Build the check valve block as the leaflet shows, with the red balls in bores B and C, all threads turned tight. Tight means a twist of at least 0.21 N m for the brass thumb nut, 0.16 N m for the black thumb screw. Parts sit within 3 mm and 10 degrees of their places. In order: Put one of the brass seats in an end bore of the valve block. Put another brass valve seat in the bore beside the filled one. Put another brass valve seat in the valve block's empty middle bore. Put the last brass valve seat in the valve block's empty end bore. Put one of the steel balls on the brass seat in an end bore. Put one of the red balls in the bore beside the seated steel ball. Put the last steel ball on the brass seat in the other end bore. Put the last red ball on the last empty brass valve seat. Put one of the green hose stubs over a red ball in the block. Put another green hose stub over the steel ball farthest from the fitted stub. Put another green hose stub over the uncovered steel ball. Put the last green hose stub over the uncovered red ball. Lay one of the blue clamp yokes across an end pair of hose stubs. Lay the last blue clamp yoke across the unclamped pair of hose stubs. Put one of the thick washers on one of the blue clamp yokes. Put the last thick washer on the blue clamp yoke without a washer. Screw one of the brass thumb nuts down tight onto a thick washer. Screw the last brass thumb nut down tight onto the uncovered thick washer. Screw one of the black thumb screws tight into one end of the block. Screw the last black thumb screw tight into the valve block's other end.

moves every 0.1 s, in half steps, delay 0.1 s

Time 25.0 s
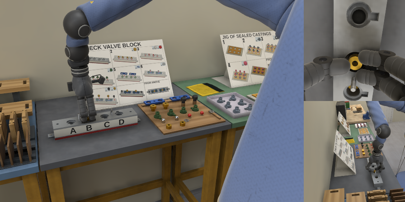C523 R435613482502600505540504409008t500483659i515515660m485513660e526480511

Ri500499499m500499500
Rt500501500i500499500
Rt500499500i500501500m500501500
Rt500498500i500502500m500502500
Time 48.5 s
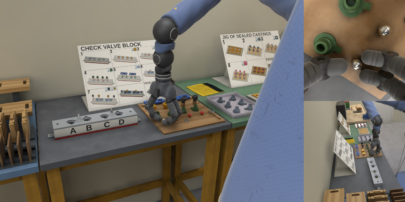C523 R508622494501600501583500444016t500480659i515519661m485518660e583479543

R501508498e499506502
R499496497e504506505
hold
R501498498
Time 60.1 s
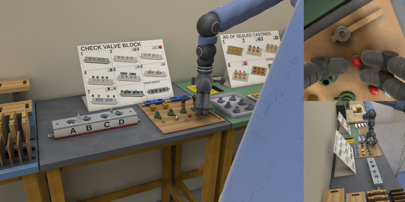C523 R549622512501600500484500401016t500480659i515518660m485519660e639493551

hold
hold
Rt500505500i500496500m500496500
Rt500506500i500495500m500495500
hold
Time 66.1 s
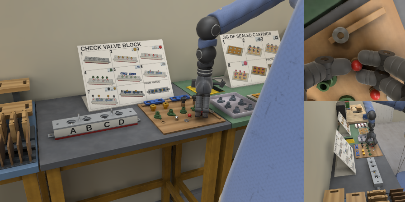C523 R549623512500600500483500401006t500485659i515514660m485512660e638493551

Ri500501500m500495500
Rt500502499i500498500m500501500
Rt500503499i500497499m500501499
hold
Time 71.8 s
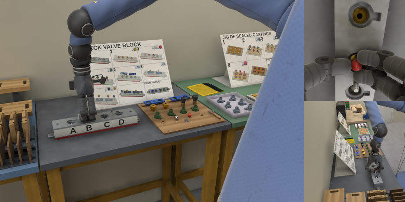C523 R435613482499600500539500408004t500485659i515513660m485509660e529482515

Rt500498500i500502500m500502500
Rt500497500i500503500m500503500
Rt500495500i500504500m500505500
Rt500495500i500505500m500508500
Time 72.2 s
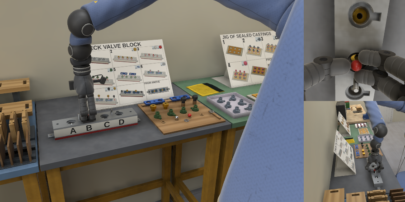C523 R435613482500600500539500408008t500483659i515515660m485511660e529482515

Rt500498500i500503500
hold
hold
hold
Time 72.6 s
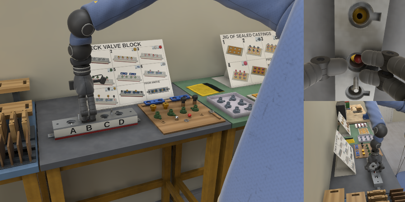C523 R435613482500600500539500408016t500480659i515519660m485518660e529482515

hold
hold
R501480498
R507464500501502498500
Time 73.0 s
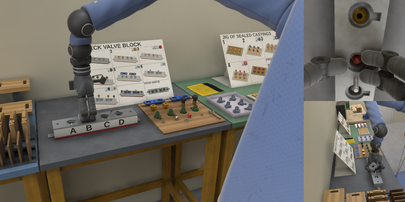C523 R435612483500600500539500408016t500480659i515519660m485518660e530481515

R530454504501510498500
R558458508500518500500
R585464516500524500500e570482547
R601478521498526499500e579488552
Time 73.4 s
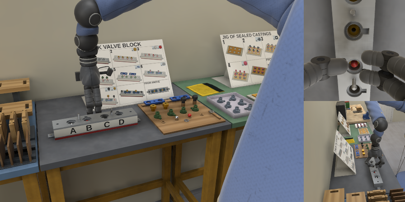C523 R446604485500600501528501404016t500480659i515519660m485518660e540476521

R610488521499526497500e585492553
R611494520499524497500e586498551
R611496520499524497500e589500549
R613496521499526497500
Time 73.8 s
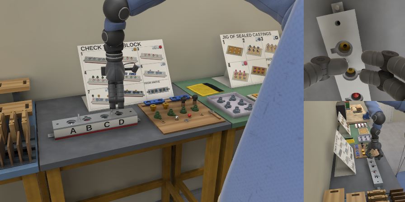C523 R469602489500600500510500401016t500480659i515519660m485519660e560474533

R613498521501526498500
R611498520499524497500
R611498520499524497500e599506536
R611498520499524497500e602504531
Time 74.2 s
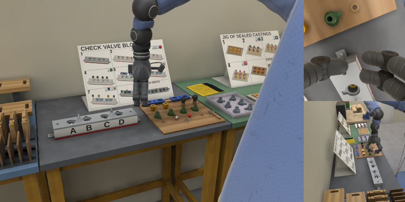C523 R490602494500600500494500400016t500480659i515519660m485519660e576475540

R610504521501526498500e603512529
R605512521501526498500e600524530
R594526517499524497500e586530526
R575536513499524497500e566534522
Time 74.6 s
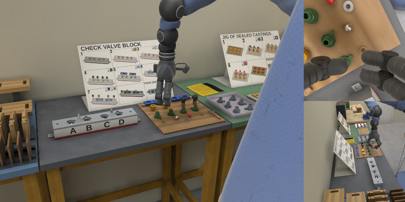C523 R513604499500600500476500403016t500480659i515519660m485519660e598477546

R547540506501524498500e537534516
R522536501501524498500e514530512
R508524498e502520508
R502512497e501514505
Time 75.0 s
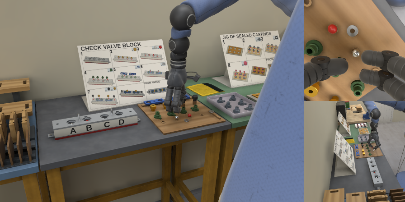C523 R522613500501600500460500409016t500480659i515519660m485519660e606483549

R499502497500500500500e505506503
hold
R501496498
hold
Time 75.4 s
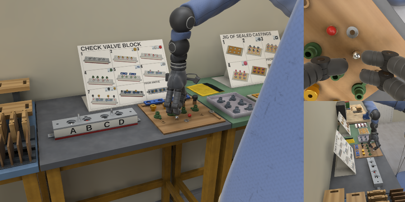C523 R522614500501600500459500409016t500480659i515519660m485519660e606484550

R499500497
R499510497
R500524496
R500532496502502501500
R502534497
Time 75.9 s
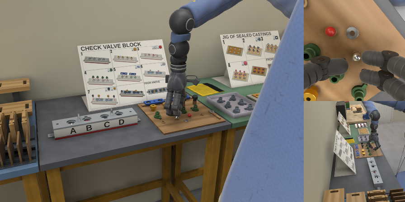C523 R522617500501600500459500409016t500480659i515519660m485519660e605488551

R502528497
R501518498t500506500i500495500m500496500
Rt500507500m500495500
R499500497i500495500m500495500
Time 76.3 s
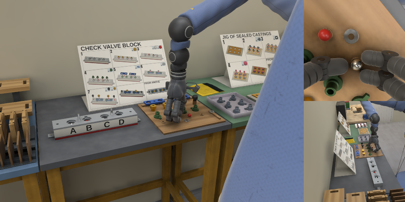C523 R522623500501600500458501409015t500481659i515518660m485518660e604491551

Rt500504500i500495500m500495500
Rt500498500i500499500m500495500
Rm500495500
Ri500501499m500495500
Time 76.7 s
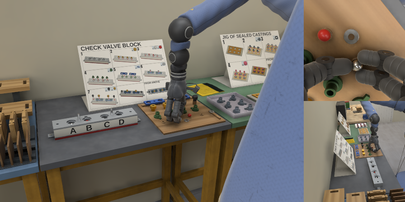C523 R522623500501600500458500409005t500485659i515513661m485511660e604491551

Rt500503498i500498499m500500499
Ri500497499m500500499
Rt500503499m500501499
hold
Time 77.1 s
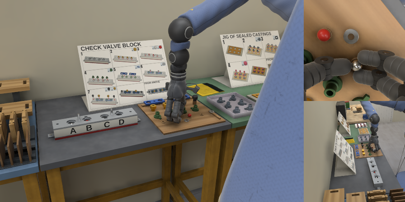C523 R522623500501600500458501409004t500485658i515513660m485510660e603491551

hold
R501496498
R501494498
R500490496
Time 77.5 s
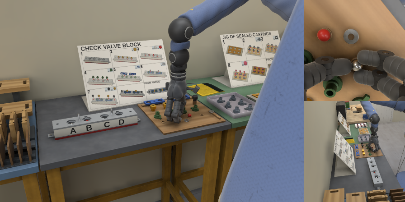C523 R522623500501600500458501409004t500485659i515513660m485510659e604491551

R500486496500498500500
R498478496500488500500e510488499
R492468498500478500500e507478495
R475456495500472500500m500499500e494468490
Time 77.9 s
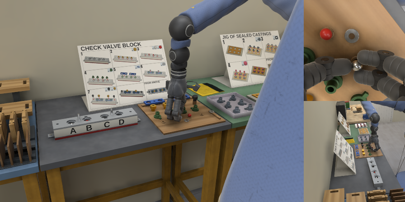C523 R522620500500600500462500408004t500485659i515513660m485510659e604489551

R454450492500472500500
R426456488500472500500t500502499i500497499
R403466488500472500500
R392480487501472498500e407484477
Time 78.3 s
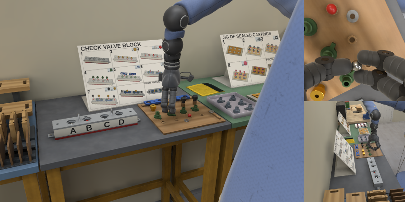C523 R510611499500600500484500401003t500485659i515513660m485510660e593481547

R390488487500472500500i500497498e403488472
R391494486500472500500e408496472
R391498486501472503500e408502471
R395502486501472503500
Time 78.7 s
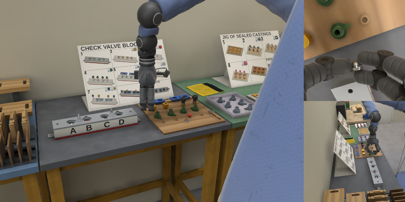C523 R490609497501600500502500400003t500485659i515512660m485509660e577479542

R403504488501472503500
R420508491502472501500
R438510492502472501500
R461512492501472503500
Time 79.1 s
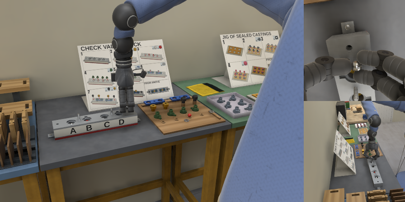C523 R469610495501600500523500403003t500485659i515512660m485509660e559480535

R481510496501474503500e483504493
R494506499501484503500e493500496
hold
hold
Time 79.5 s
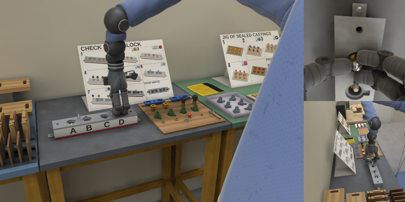C523 R464613495500600500540500408003t500485659i515512660m485509660e554480532

R499496497500500500500
hold
Ri500498499
Rt500501500i500499500
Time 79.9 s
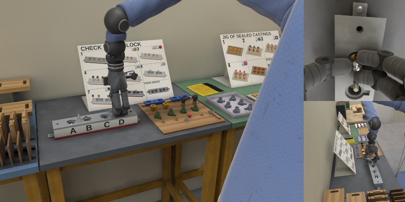C523 R463613495500600500540500408003t500485659i515512660m485509660e554480532

Rt500499500i500501500m500501500
Rt500498500i500502500m500502500
Rt500496500i500504500m500504500
Rt500495500i500505500m500505500
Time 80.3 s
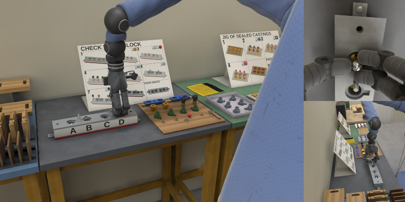C523 R463613495500600500540500408006t500484659i515514660m485511660e554480532

Rm500507500
Rt500499500
hold
hold
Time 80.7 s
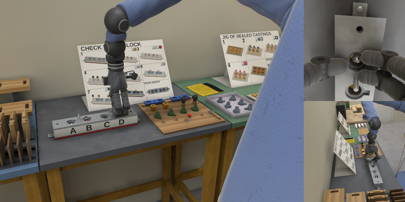C523 R463613495500600500540500408015t500480659i515518660m485517660e554480532

hold
hold
R504484498500486500500
R513472498500472500500
R534470501500468500500
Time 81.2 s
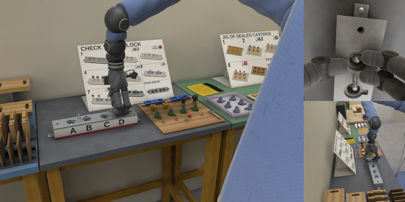C523 R464611495500600500546500411015t500480659i515519660m485518660e554479532

R559478506500468500500
R582484510500468500500
R594490512501466498500e577478523
R600494514499466497500e579482522
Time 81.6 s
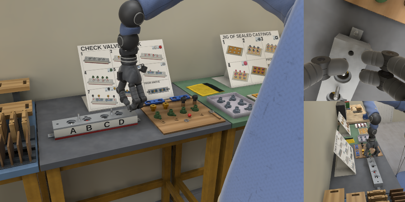C523 R478607497499600500566501425015t500480659i515519660m485518660e565474535

R600494511499468497500e585490525
R599496513499468497500e586498526
R600498514501466498500e588498523
R600498514501468498500e590496519
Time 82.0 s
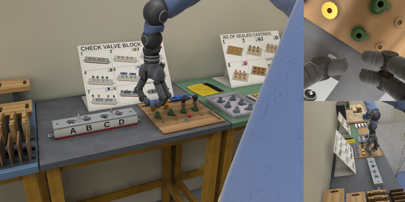C523 R499607500500600500582500443015t500480659i515519660m485518660e584471540

R600498511499468497500e599522529
R599500513499468497500e606546536
R599506513499468497500e604540527
R590510512501466498500e591524515
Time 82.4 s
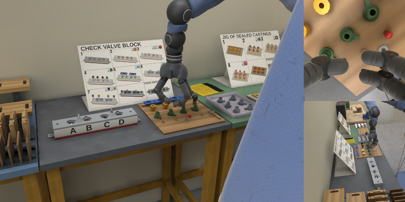C523 R520607503500600500594500465015t500480659i515519660m485518660e605474546

R574514508501466498500e571520509
R549522503499468497500e546522508
R529524503499470497500
R513518501501480498500
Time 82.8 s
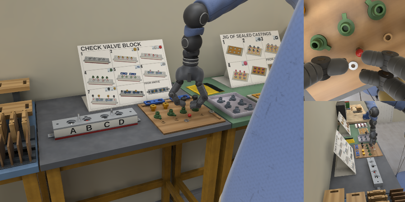C523 R534611505500600500599500488015t500480659i515519660m485518660e621479548

R505510499
hold
hold
hold
hold
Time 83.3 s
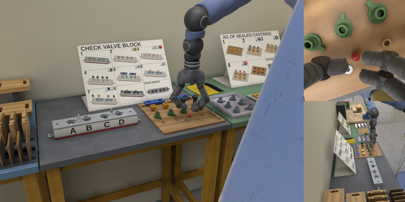C523 R535614505500600500600500494015t500480659i515519660m485518660e621480549

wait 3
R498510496e503530511
R499524495e501556519
R499536495
R500536496
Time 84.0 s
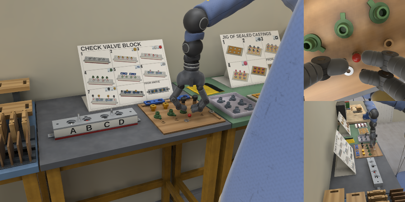C523 R535616505500600500600500494015t500480659i515519660m485518660e621485550

R499526495
R500514496
R499504497
hold
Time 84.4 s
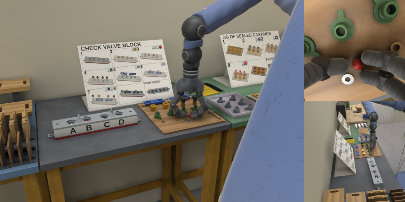C523 R535623505501600500600499494015t500480659i515519660m485518660e619490552

hold
Rt500506500i500496500m500496500
Ri500495500m500495500
Rt500506500i500495500
Rt500504500i500495500m500495500
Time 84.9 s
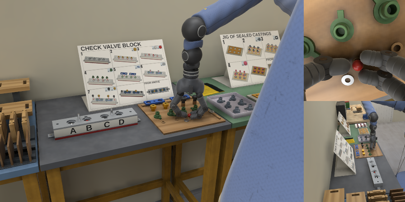C523 R535623505500600500600500494007t500485659i515515660m485515660e619491552

Rt500498499i500500499m500495500
Ri500500499m500495500
Rt500498499m500495500
Rt500502499i500498499m500500499
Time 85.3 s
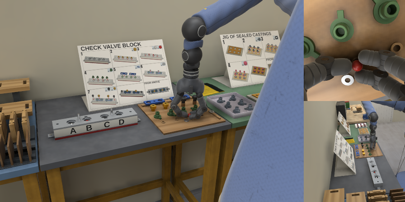C523 R535623505500600500600500494006t500484658i515515660m485510660e619491552

Rt500504499i500497499m500500499
Rt500503499m500501499
hold
Rt500501500
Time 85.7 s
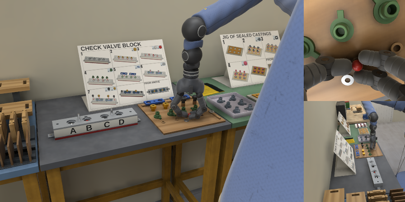C523 R535623505500600500600500494004t500486658i515515660m485510659e619491552

hold
hold
hold
hold
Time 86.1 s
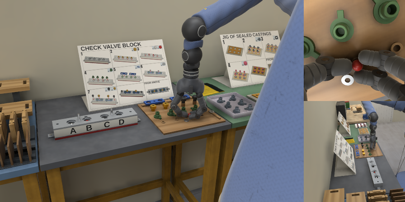C523 R535623505500600500600500494004t500486658i515515660m485510659e619491552

hold
R500494496
R500490496
R499486497
R499478497
R499466497500502500500
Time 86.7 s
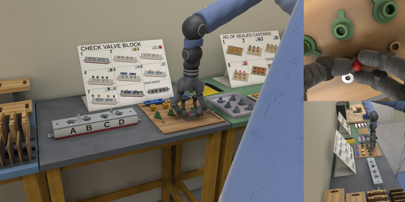C523 R535621505500600500600500494004t500486658i515514660m485510659e619490552

R498450496500512500500e517474491
R496434495500522500500e517464487
R487416495500526500500e514456483
R476402493500528500500t500502499i500497498e506452481
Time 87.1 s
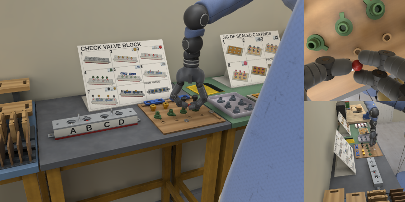C523 R534607504500600500598500481004t500486658i515514660m485510659e622481549

R462400490501528498500e489448480
R448408486501526498500e470450480
R429424483500526500500i500497499e447454479
R414440481500528500500e430462481
